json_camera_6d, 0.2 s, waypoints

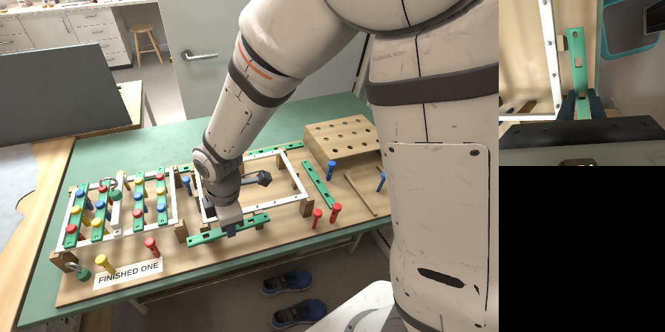R -48 144 610, 4 71 70, 33 65 -68, 22. Base. Camera 632, -3 -71 -70
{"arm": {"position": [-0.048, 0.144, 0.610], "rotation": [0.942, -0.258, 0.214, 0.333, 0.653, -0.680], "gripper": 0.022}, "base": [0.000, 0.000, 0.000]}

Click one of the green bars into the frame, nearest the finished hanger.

{"arm": {"position": [-0.075, 0.064, 0.606], "rotation": [0.573, -0.590, 0.569, 0.819, 0.383, -0.427], "gripper": 0.012}, "base": [0.001, 0.000, 0.000]}
